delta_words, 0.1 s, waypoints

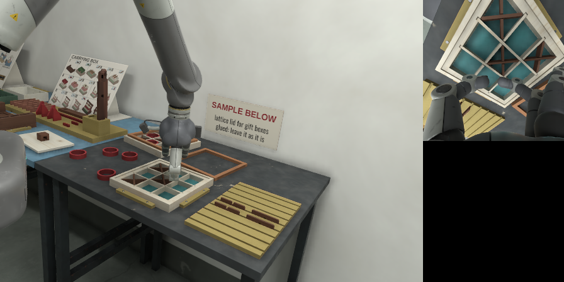R -64 397 863, 0 100 5, -9 -5 99, 16, tips 0 -20 158, 30 122 159, 0 18 160, -30 122 159. Camera 447, 4 31 95, 99 -11 0

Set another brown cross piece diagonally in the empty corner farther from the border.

R right 61 up 1 near 40 tipaway 1 cw 15 open 1t500500500i500504496m500501501r500504497
